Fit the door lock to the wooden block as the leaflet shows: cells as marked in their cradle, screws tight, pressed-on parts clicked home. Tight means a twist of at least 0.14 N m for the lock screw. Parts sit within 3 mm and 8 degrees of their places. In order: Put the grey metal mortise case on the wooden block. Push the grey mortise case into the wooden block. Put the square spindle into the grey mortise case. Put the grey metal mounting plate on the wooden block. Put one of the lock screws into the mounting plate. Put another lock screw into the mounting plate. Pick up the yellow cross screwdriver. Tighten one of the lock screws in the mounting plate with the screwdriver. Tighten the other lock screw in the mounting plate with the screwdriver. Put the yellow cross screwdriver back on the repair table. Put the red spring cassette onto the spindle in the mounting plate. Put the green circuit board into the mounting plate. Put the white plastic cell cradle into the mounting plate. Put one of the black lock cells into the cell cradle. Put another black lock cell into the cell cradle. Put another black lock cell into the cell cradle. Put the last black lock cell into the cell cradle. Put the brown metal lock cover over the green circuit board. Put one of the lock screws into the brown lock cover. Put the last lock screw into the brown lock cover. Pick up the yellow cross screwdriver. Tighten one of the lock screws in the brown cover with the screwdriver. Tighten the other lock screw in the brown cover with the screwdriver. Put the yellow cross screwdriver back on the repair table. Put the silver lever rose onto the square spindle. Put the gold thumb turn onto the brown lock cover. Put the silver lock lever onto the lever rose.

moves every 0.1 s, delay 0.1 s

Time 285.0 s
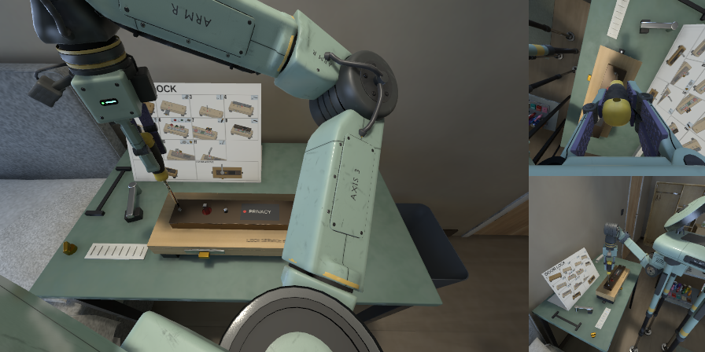C548 R451560319500600500449499586031e533537325 E522548

R499500499500442500500e499499500
R499500499500444500500e498501501
R500500499500443500500e499501501
R500500499500443500500e500499499
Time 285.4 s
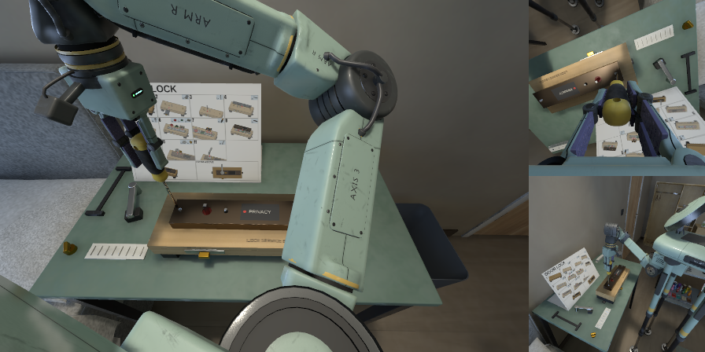C548 R451560319500600500400500506031e533538326 E522548

R500499499500442500500e501497498
R501499499501444500500e501498499
R501500499501447500500e500501501
R500504500500468500500
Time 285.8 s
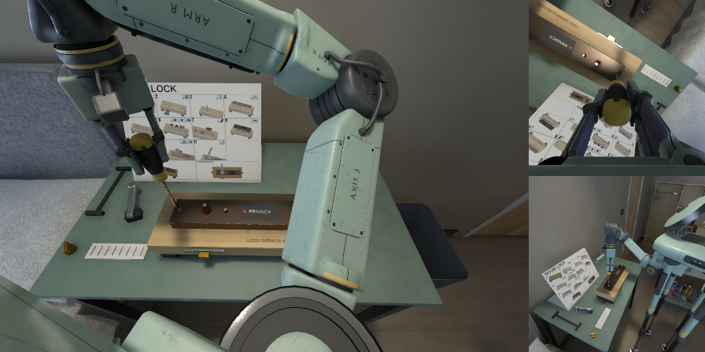C548 R451560319500600500428500430031e533538326 E522548

R500506500500491500500
R500505500500522500500
R500502500500545500500
R499502501499556500500e510477483
